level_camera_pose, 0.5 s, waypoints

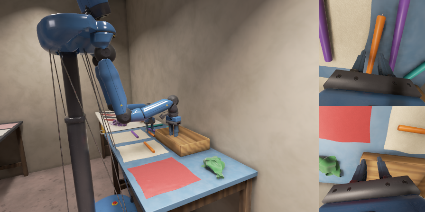R 79 389 1133, 0 100 0, -67 0 74, 32. L -110 506 1594, 0 100 0, 90 0 43, 37. Base. Camera 541, -1 17 99, 100 4 0
R520597533500600500433500574032 L473626648500600500590500543037 B500500500

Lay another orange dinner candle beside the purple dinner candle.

L473632649
